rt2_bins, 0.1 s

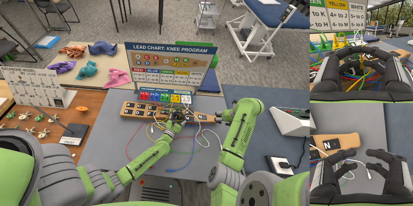R 491 -364 869, 25 -4 -97, -18 -98 0, 19, tips 18 -18 131, 18 18 131, -18 18 130, -18 -18 131. L 527 -116 851, 90 -43 -1, -43 -90 0, 0, tips 18 6 132, 18 -5 132, -18 -9 130, -18 11 130. Base. Camera 105 7 1545, 57 7 -82, 11 -99 0

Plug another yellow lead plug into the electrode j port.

0 128 128 128 128 128 128 217 128 128 128 128 128 128 128 128 128 128 128 128 128 128 131 128 128 128 254 128 127 127 128 128 127 128 128 128 128 127 127 128 128 128
